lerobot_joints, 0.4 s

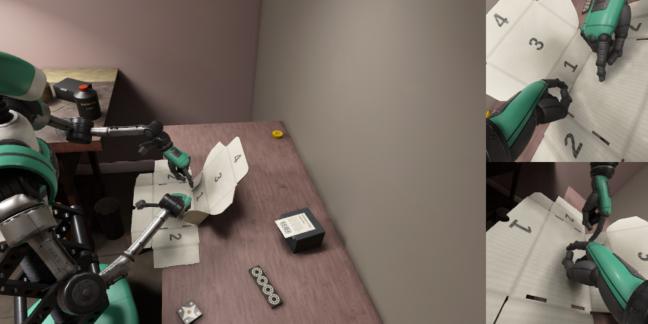R joints 20 48 -30 109 71 -59 -32, 439 -143 862, 4 9 -99, 47 87 10, 0, tips 33 78 94, 29 111 121, 5 40 64, -10 38 58, -22 37 55. L joints 41 23 -44 95 46 -69 -5, 510 11 890, 0 -2 -100, -64 77 -2, 0, tips 33 -78 94, 29 -109 121, 5 -40 64, -10 -38 59, -22 -37 55. Torso joints 299. Base. Camera 202 -972 1805, 40 67 -63, 88 -48 6
{"right_j1.pos": 20.2, "right_j2.pos": 47.7, "right_j3.pos": -29.7, "right_j4.pos": 109.5, "right_j5.pos": 71.1, "right_j6.pos": -58.8, "right_j7.pos": -32.0, "right_grip.pos": 0, "right_thumb_x.pos": 32.6, "right_thumb_y.pos": 78.0, "right_thumb_z.pos": 94.3, "right_index_x.pos": 29.0, "right_index_y.pos": 111.5, "right_index_z.pos": 120.9, "right_middle_x.pos": 5.2, "right_middle_y.pos": 40.1, "right_middle_z.pos": 64.1, "right_ring_x.pos": -9.7, "right_ring_y.pos": 37.5, "right_ring_z.pos": 58.4, "right_little_x.pos": -22.0, "right_little_y.pos": 37.1, "right_little_z.pos": 54.6, "left_j1.pos": 40.8, "left_j2.pos": 22.8, "left_j3.pos": -44.1, "left_j4.pos": 95.4, "left_j5.pos": 45.8, "left_j6.pos": -68.8, "left_j7.pos": -5.3, "left_grip.pos": 0, "left_thumb_x.pos": 32.9, "left_thumb_y.pos": -77.9, "left_thumb_z.pos": 94.0, "left_index_x.pos": 29.0, "left_index_y.pos": -109.0, "left_index_z.pos": 121.2, "left_middle_x.pos": 5.4, "left_middle_y.pos": -40.2, "left_middle_z.pos": 64.2, "left_ring_x.pos": -9.9, "left_ring_y.pos": -37.6, "left_ring_z.pos": 58.6, "left_little_x.pos": -22.2, "left_little_y.pos": -37.4, "left_little_z.pos": 54.9, "t1.pos": 298.7, "forward.pos": 0.0, "left.pos": 0.0, "turn_left.pos": 0.0}

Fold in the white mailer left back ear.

{"right_j1.pos": 21.3, "right_j2.pos": 47.1, "right_j3.pos": -31.7, "right_j4.pos": 108.4, "right_j5.pos": 68.4, "right_j6.pos": -60.8, "right_j7.pos": -30.8, "right_grip.pos": 0, "right_thumb_x.pos": 32.3, "right_thumb_y.pos": 78.1, "right_thumb_z.pos": 94.4, "right_index_x.pos": 26.0, "right_index_y.pos": 90.0, "right_index_z.pos": 126.2, "right_middle_x.pos": 5.1, "right_middle_y.pos": 40.3, "right_middle_z.pos": 64.9, "right_ring_x.pos": -9.7, "right_ring_y.pos": 37.6, "right_ring_z.pos": 58.3, "right_little_x.pos": -22.0, "right_little_y.pos": 37.6, "right_little_z.pos": 55.3, "left_j1.pos": 40.6, "left_j2.pos": 27.5, "left_j3.pos": -41.9, "left_j4.pos": 97.1, "left_j5.pos": 54.5, "left_j6.pos": -69.7, "left_j7.pos": -14.8, "left_grip.pos": 0, "left_thumb_x.pos": 33.0, "left_thumb_y.pos": -77.8, "left_thumb_z.pos": 93.9, "left_index_x.pos": 28.4, "left_index_y.pos": -109.1, "left_index_z.pos": 121.2, "left_middle_x.pos": 5.5, "left_middle_y.pos": -39.9, "left_middle_z.pos": 64.4, "left_ring_x.pos": -10.0, "left_ring_y.pos": -37.7, "left_ring_z.pos": 58.5, "left_little_x.pos": -22.0, "left_little_y.pos": -37.4, "left_little_z.pos": 54.8, "t1.pos": 298.2, "forward.pos": 0.1, "left.pos": 0.0, "turn_left.pos": 0.0}
